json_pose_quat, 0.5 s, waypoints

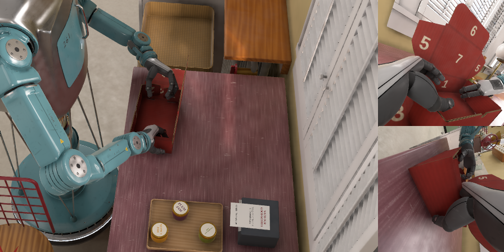R 414 -116 789, 53 5 -85, 0 100 6, 10, tips 16 37 122, 20 62 124, 4 62 124. L 376 64 843, 0 -96 -27, -99 5 -16, 46, tips 14 -17 124, 21 -77 125, 4 -77 125. Base. Camera 513 -1057 2224, -1 59 -81, 99 11 6
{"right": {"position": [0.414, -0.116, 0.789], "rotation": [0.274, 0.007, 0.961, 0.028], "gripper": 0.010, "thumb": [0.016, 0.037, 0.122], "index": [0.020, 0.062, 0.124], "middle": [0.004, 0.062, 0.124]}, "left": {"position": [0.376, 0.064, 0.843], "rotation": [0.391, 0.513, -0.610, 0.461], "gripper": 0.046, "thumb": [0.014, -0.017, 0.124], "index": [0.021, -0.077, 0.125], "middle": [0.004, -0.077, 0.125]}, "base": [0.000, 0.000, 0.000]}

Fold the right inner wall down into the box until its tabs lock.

{"right": {"rotation": [0.274, 0.006, 0.961, 0.027], "gripper": 0.000, "thumb": [0.018, 0.067, 0.108], "index": [0.020, 0.041, 0.117], "middle": [0.005, 0.051, 0.120]}, "left": {"position": [0.372, 0.064, 0.836], "rotation": [0.389, 0.508, -0.609, 0.469], "gripper": 0.051, "thumb": [0.006, -0.011, 0.123], "middle": [0.004, -0.078, 0.125]}}
